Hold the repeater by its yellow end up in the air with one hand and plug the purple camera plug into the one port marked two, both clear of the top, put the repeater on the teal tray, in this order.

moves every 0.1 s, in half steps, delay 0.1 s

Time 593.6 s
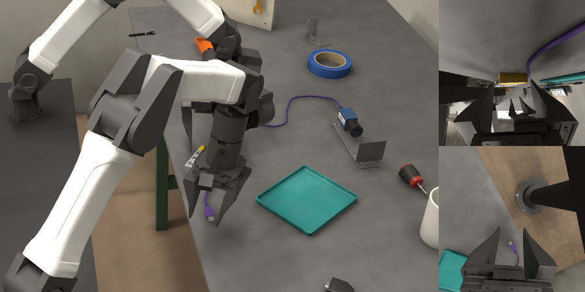C537 R508713478481598489406486532047 L509726543498563422600496495075

L481502504500496502500
L479498508500496500496
L475496511500494500500
L471498511500494500497
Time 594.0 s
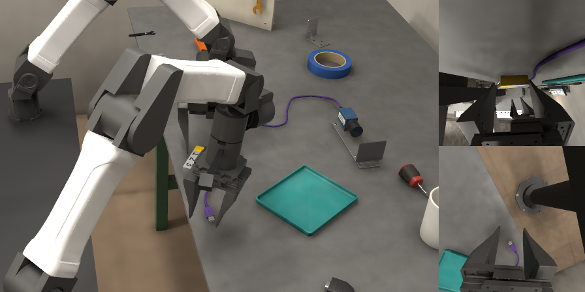C537 R508713478481598489406486532047 L506727545500563422600496497068

L473498509500494500500
L479498508
L487498505500498502500
hold
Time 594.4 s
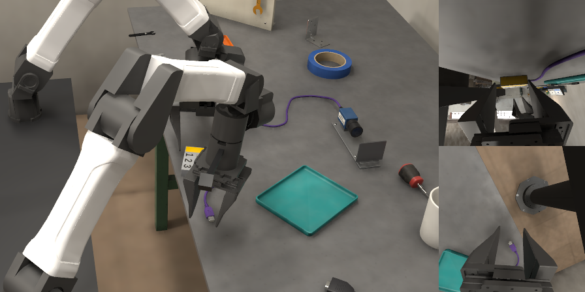C537 R508713478481598489406486532047 L502727546502563422600496500065

hold
L499500494500506502500
L499502488500512502500
L503504488500514502500
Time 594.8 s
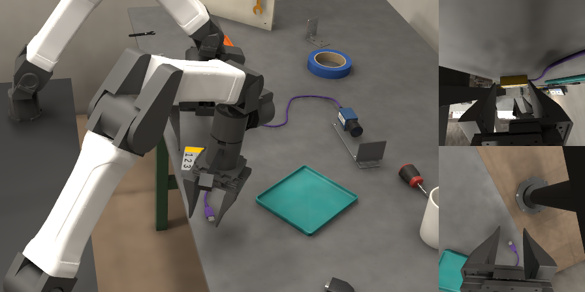C537 R508713478481598489406486532047 L502727545499563422600497496065

L501506490500512502500
L501506494500508502500
hold
hold
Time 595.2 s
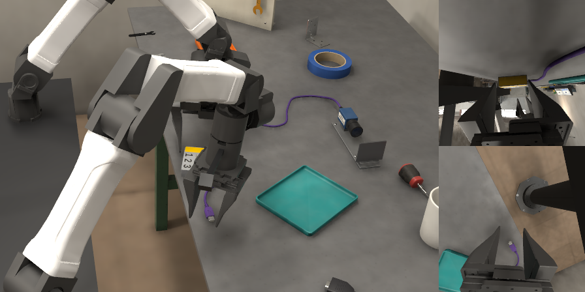C537 R508713478481598489406486532047 L502727544494562422600498491065

L500502500502502500460
L500502500502502500460
L498504500500502500460
L498504500500502500490
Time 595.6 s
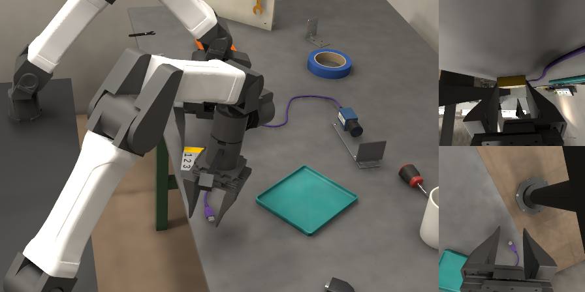C537 R508713478481598489406486532047 L502727544494562422600497491054

L498502498500502502490
L498502500500500502490
hold
hold
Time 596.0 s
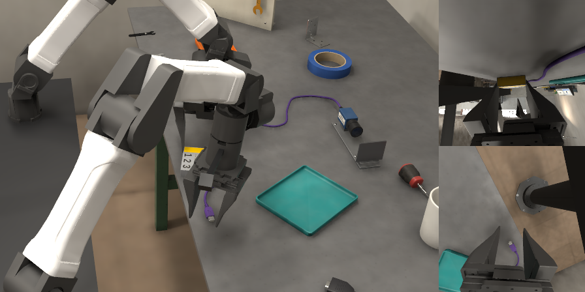C537 R508713478481598489406486532047 L502727544494562422600498491054

hold
hold
R501504508498490500500 L500488498500500500500
R504508517498480498500 L502472498500500498500
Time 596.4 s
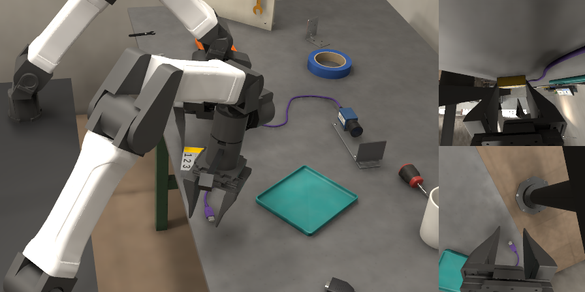C537 R508713478481597488406486531047 L502727544494562422600498490054

R507512525496472496500 L504454498503496490500
R509514529496466496497 L510440501506494485500
R509516533496462496500 L523430509508492479500
R509516533496462498500 L540432516508492479500
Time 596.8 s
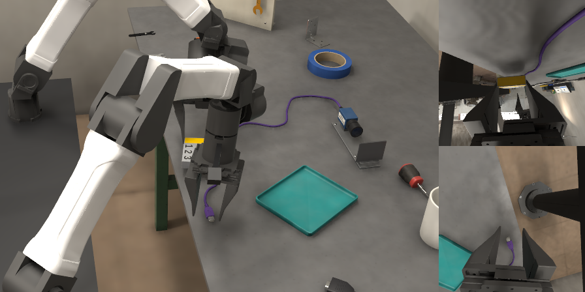C537 R510715483487598483401489510044 L504717545502565424599490494054

R507516533496462498500 L554450520506492485500
R507516533496462496500 L566466523503494490500
R502516534494460495500 L575472528503496490500
R502516536494460495497 L579472529503496490500
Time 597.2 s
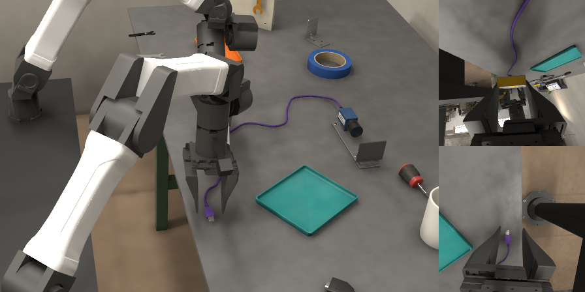C537 R511718490495597478402491485044 L516710549510568427598482497054

R500516538494462495500 L579474529501496492500
R500516536494462495500 L577476528501496492500
R499514532496468498500 L566480525501496492500
R499512526496474498500 L552484520501498494500
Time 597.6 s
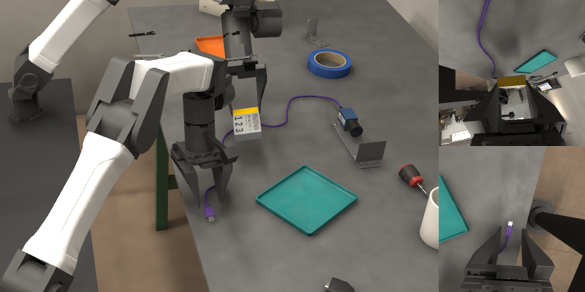C537 R511720497503597475408493461041 L531706555516569429597476499054

R501508514498484498500 L531490511
hold
hold
hold
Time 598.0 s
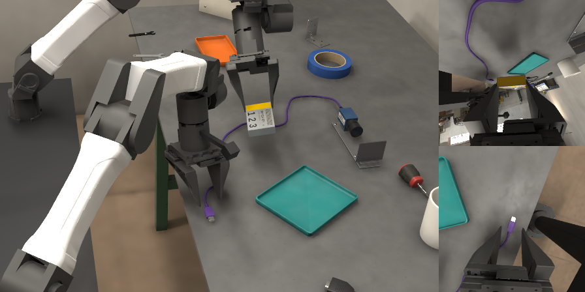C537 R511721499506597475411494455041 L534705556517569429597476499054

R500518498498500500500
R502534496496502498500
R500540496
R503538494
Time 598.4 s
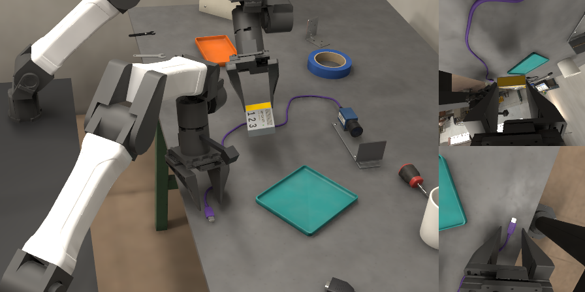C537 R512726498506596474410494456041 L534705556517569429597475499054

R500524498
R500514498
hold
R500506498498500500460
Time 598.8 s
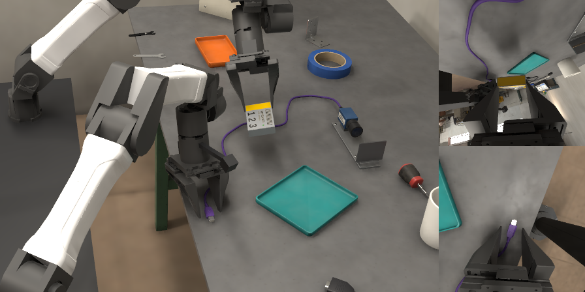C537 R512728498506596474410494456041 L534705556517569429597475499054

hold
hold
hold
hold
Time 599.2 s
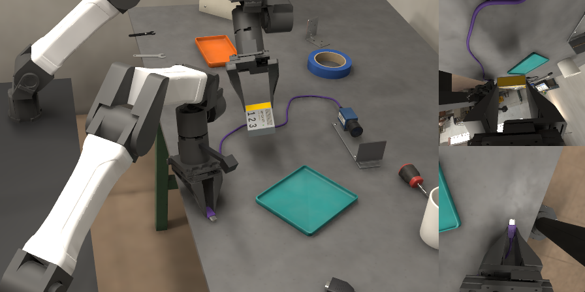C537 R511729498506596474410494456015 L534705556517569429597475499054

hold
R500484500500496500500
R498464502500492498500
R502442504501482494500
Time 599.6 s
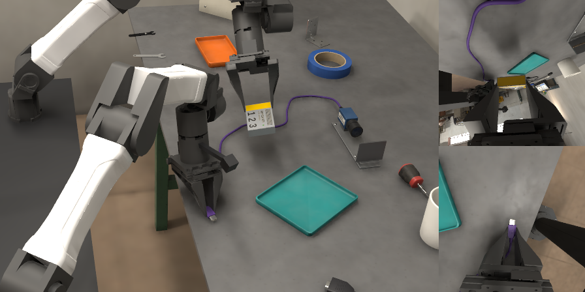C537 R511726498507596474411494454015 L534705556517569429597475499054

R499430508501472488500
R490436517501466486500
R481452524499462488500
R476472534499462488500
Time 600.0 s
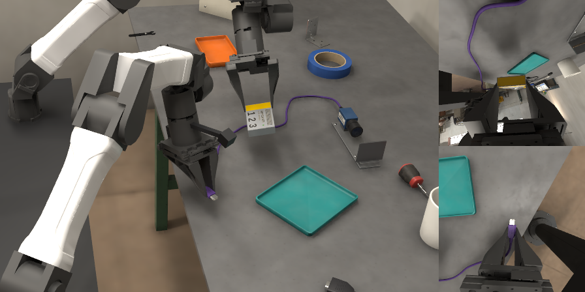C537 R510716502520596478423501436015 L534705556517569429597475499054

R472484537497462488500
R469488541497462488500
R467488543499462488500 L500496498
R467486545501464488500 L492492485500500498500
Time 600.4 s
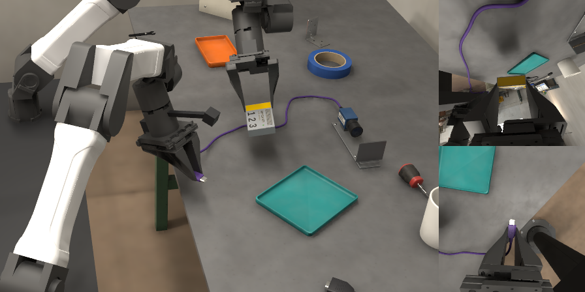C537 R504714509532593483442505419015 L534705556516569429597475499054

R467486547501462486500 L477490471
R467486547499462486500 L461486454500498500500
R467488545499462488500 L454484445500498500500
R471488545499462488500 L448482440500498500500
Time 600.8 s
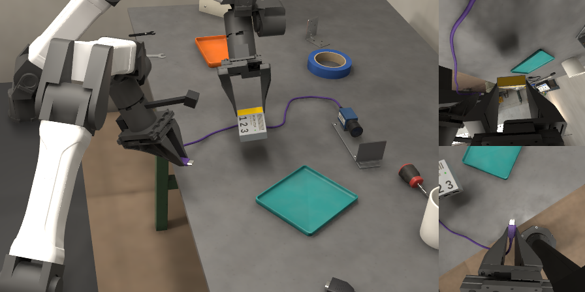C537 R497713519542590493465509407015 L527705549516570430597477500054

R475486542499462488500 L448486444500498500500
R494484538499464486500 L447490452500498502500
R513484532501468488500 L450494462
R524486521501474492500 L456496477
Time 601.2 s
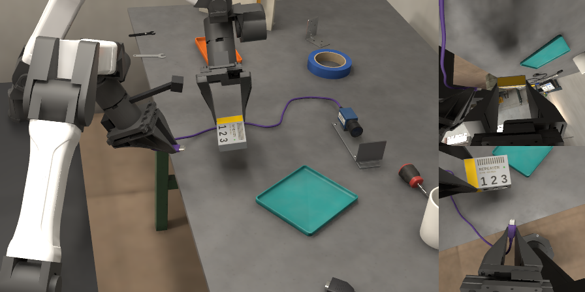C537 R496711526550587504488511401014 L517704539516570431598479501054

R527486511501482494500 L467496488500500498500
R522488504 L483496494
hold
hold
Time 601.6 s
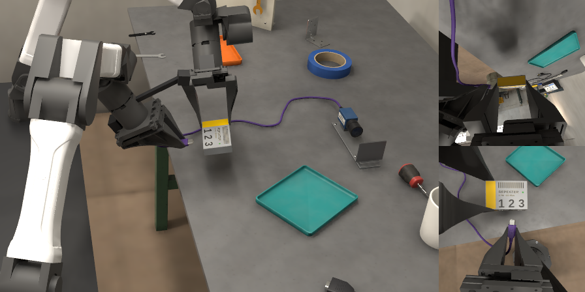C537 R499711527551586507497510401014 L512705538515571431598479501054

hold
R514492501504498500500
R524492501506496501500
R528492501506498503500
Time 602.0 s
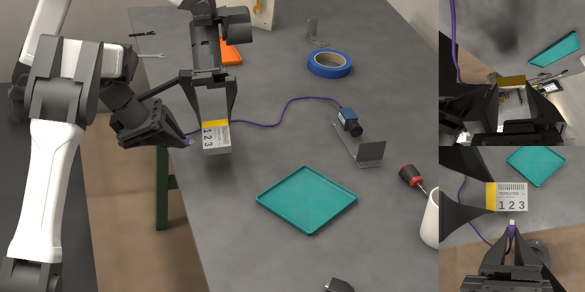C537 R501710527550586509498512401014 L512705538515571431598479501054

R524492503504500500500 L500492496
R520488504504500496500 L492494495500500502500
R522484504505502494500 L483498494499500508500
R525482507507504493500 L469500489495500513500
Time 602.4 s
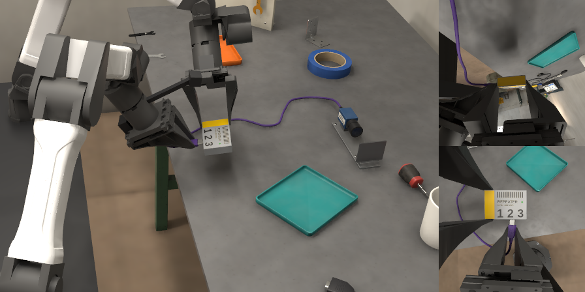C537 R504710527550586510498512401014 L512705538515571431598479501054

R529480509509504493500 L462498482492502517500
R531480513511502495500 L456498477490502519500
R533480514510498497500 L452500477492502521500
R540474504506494503500 L449508485495500524500
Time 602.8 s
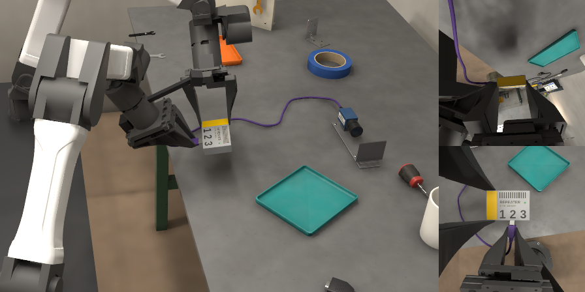C537 R504710528548587511499513401014 L512704538515570431598480501054

R545466495503490506500 L443514492499500528500
R545464493504494502500 L441514492
R545466493505502492500
L443512490497500528500
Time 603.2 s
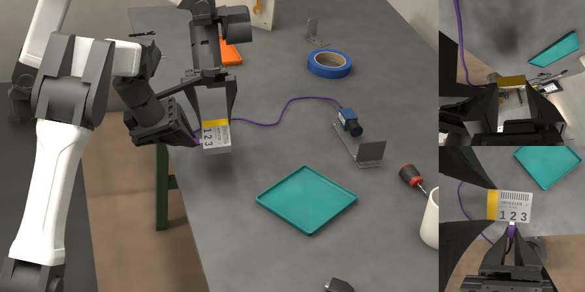C537 R504710528537592514507512401014 L511705538515571431598480501054

R547466495
hold
R549464493 L439514489497500530500
R565454493509514477500 L417518487496500540500
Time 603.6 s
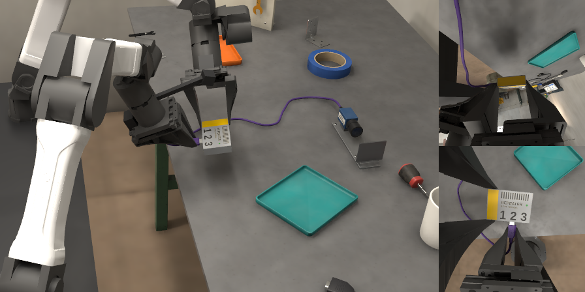C537 R504710528537592514507512401014 L511705538515571431598480501054

R581442491509518471500 L393524485496500552500
R598430486512522465500 L367528482497500564500
R614418484515526457500 L343530479496500576500
R631406480515530451500 L319530479497500588500
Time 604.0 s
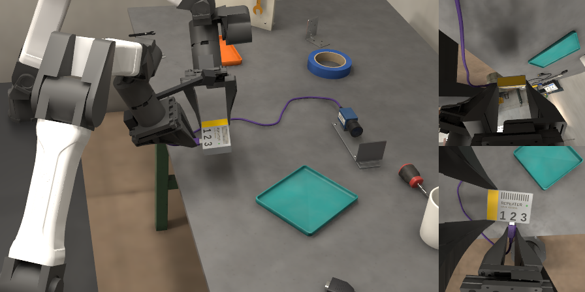C537 R505710528538592514507512401014 L511705538514571431598482501054

R647394475518534446500 L295528478497500600500
R662380469518538440500 L271526476496500612500
R679368461519544432500 L249522475497498624500
R695360446520552426500 L226520481502496637500
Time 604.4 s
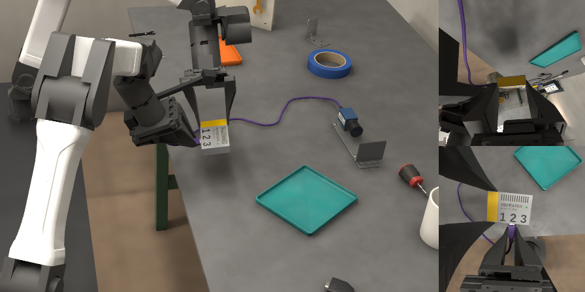C537 R506710528539591514506512401014 L509705538512571431599484500054

R706352433518558422500 L208518485504496647500
R704352435514552421500 L206514485505500645500
R700352439510546421500 L206514481505504643500
R703348441519552420500 L209512479501498645500
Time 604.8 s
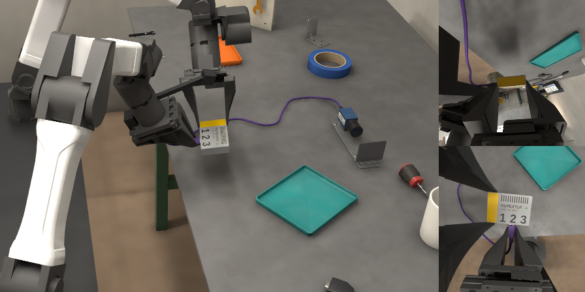C537 R506710528539591513507511401014 L509706537511572431599485500054

R709342442529560421500 L211510477498494649500
R707344446525554420500 L209510475498498647500
R701346449519548420500 L207512471499502645500
R704340451527554420500 L209510471496498646500
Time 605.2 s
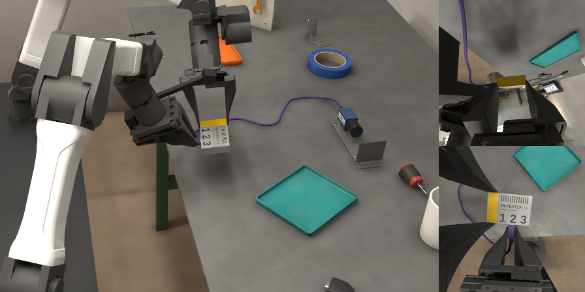C537 R506709528539591514507512401014 L509705537512571431599484500054

R710336452535560421500 L212508469494494648500
R706338454531556421500 L210510469494496648500
R700346455525550420500 L211512471497500644500
R683360459520544428500 L237518474498500633500
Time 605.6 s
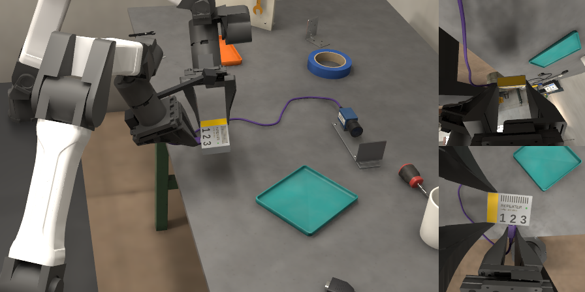C537 R506709528539591514506513401014 L509705537512571431599484500054

R667376465519540436500 L265522477498498616500
R648392471516534443500 L295526480497498602500
R627408479515530451500 L323530483497498588500
R606424485512524459500 L353530486498498574500
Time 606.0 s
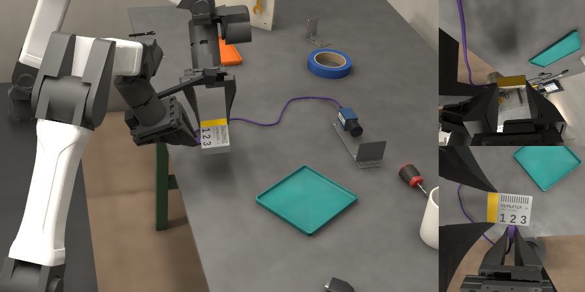C537 R506710528538591514506512401014 L510705538513571431598482500054

R586438489512520467500 L382528490498498558500
R565454493509514477500 L414522491498498542500
R545468497506510485500 L444516494499500528500
R522482498503504492500 L474506497499500512500
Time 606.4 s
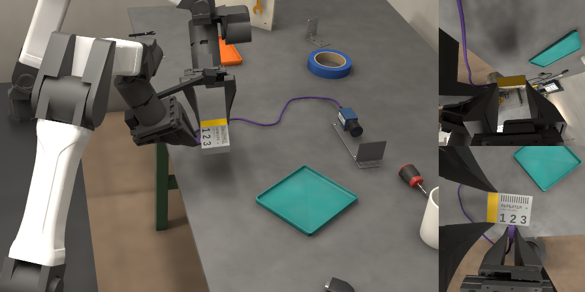C537 R505710528537592514507512401014 L511705538514571431598481500054

R500496500500500500500 L506494501500500496500
R478508502497496508500 L536482504500500482500
R464518502497494514500 L554472506501500472500
R484510500499498506500 L534482502500500484500
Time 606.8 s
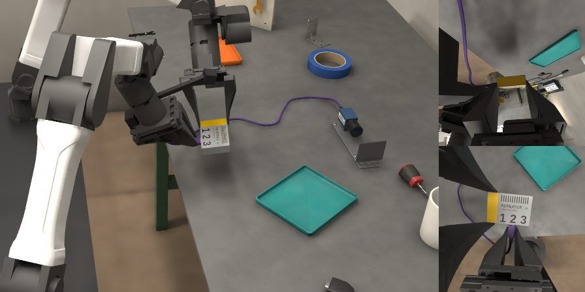C537 R504710528536592514508512401014 L512704539516571431598479501054

R504498500500502498500 L508494497500500496500
R506498501500502498500 L502496496500500498500
hold
L504496500498500498500
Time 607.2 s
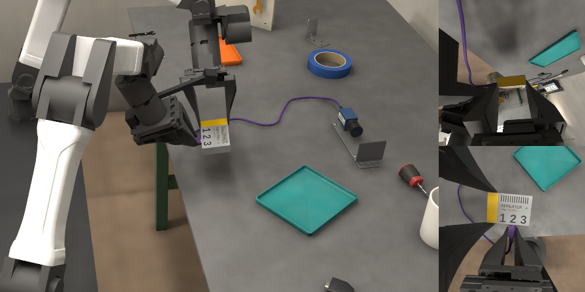C537 R505710528537592514507512401014 L512704538515571431598480501054

hold
hold
R502498500500500498511
hold
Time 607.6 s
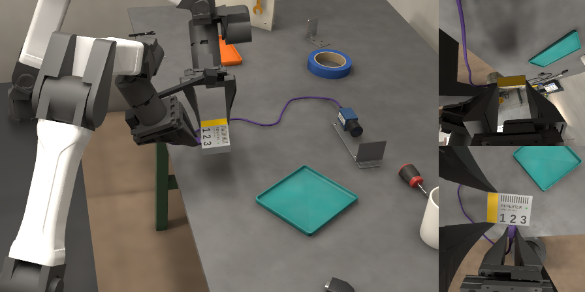C537 R504709528537592514507512401023 L512704538515571431598480501054

hold
hold
R500496498
R492488499
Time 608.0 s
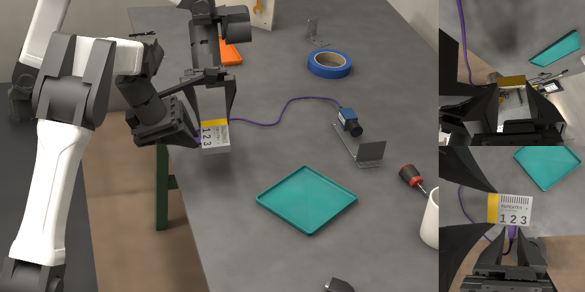C537 R504709528537592514507512401025 L512704538515571431598480501054

R486478497
R480464498
R480454498504500500500 L507496495
R481452492510502503500 L525498489496492500500
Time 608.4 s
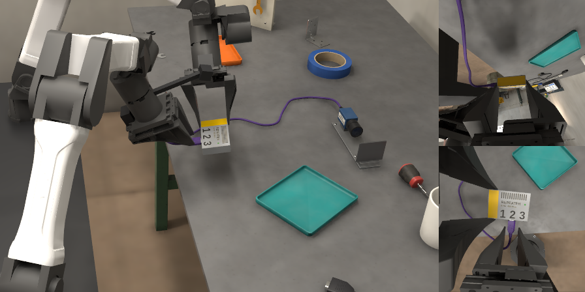C537 R501705527537592513507511401025 L512705538515571431598480501054

R481454486515504506500 L546502481492484499500
R488464481519506506500 L567504471490476501500
R496472477521506508500 L580506464488470503500
R496478477523506509500 L588506463488466503500
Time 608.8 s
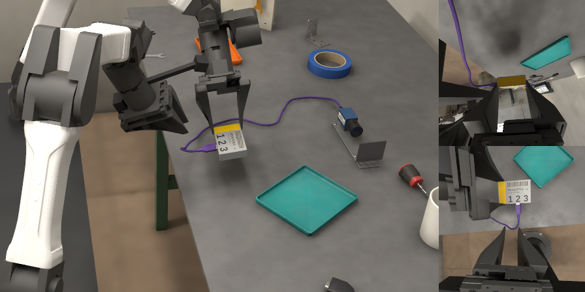C537 R499698524534591523503523403025 L522707534524568431597483517054

R498478478523506509500 L589508461488466503500
R498478478523506509500 L591508461488466503500
R498476480521506508500 L589508459486466502500
R498478480523506509500 L587510461486466502500
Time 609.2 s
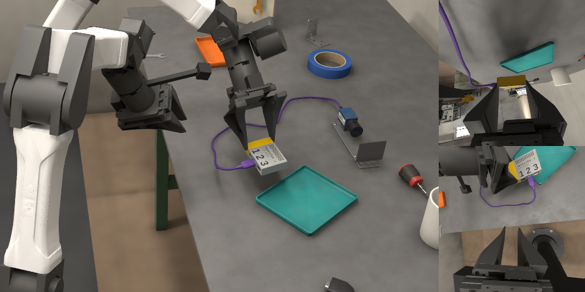C537 R499694520530589535498537407025 L539710528538565434591488540054

R498478482523506509500 L585514461488468501500
R500478480521506506500 L578520466490472501500
R500478482521506506500 L567526471490476499500
R498482482519506506500 L550526479492484499500
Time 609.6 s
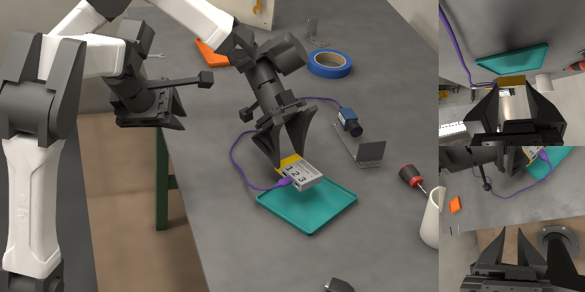C537 R498690516527584547492550414025 L553715522549562439581494559054

R499486486515504506500 L534522485494490497500
R499490492 L523510490
R500494496 L515496494
hold
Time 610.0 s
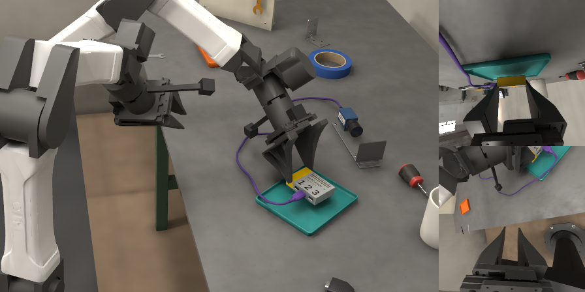C537 R498688515526582552489556418025 L556720521552561440578496563054

hold
hold
L509506491496500498500
L509520489
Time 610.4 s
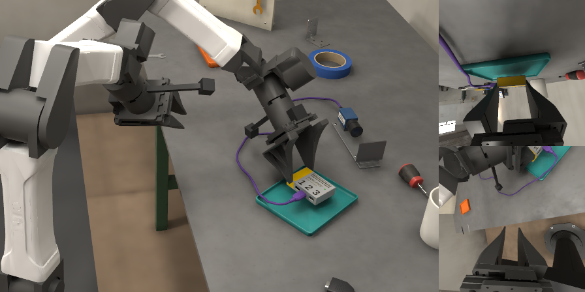C537 R498688515526582552489556418025 L556721520552561440578496563054

L509524491496500498500
L507514495
L507504495
hold
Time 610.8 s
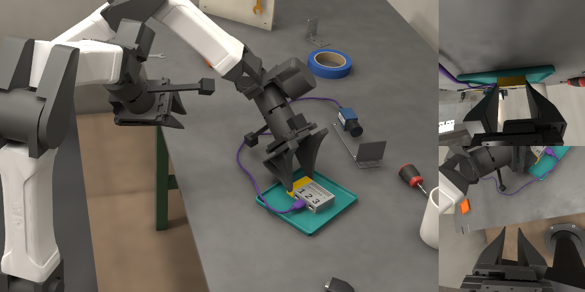C537 R498688515526582552489556418025 L557725520552561440577496563054

hold
hold
L503498494498502498521
hold
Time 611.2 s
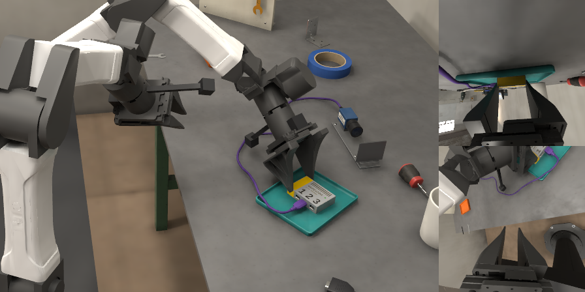C537 R498688515526582552489556418025 L557725520552561440578496563061

hold
hold
L502492498
L498478502
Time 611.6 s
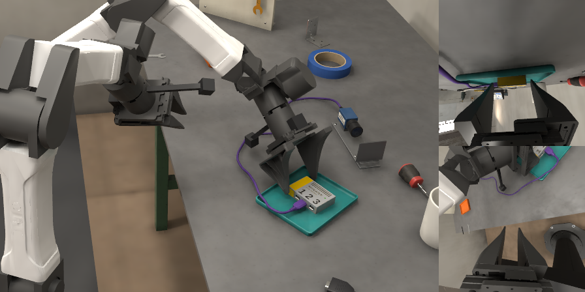C537 R498688515526582552489556418025 L557725520552560440577496563075

L491456507
L482432518
L475414529
L468408539
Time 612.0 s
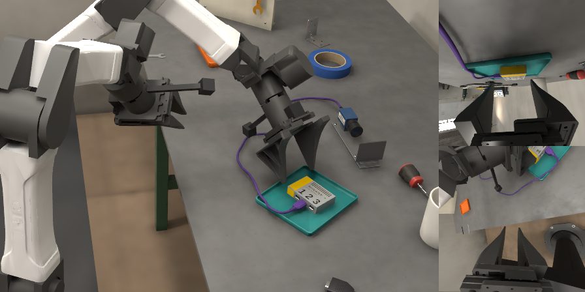C537 R498688515526582552489556418025 L554715523552560439578496563075

L466414541
L468430537
L475454526
L485478512
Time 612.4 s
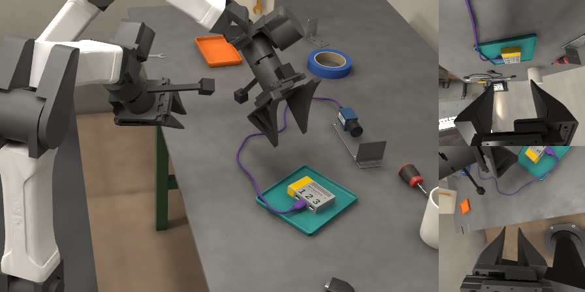C537 R498689515526582552489556418025 L549701530552560439578496563075

L492492503
hold
hold
hold
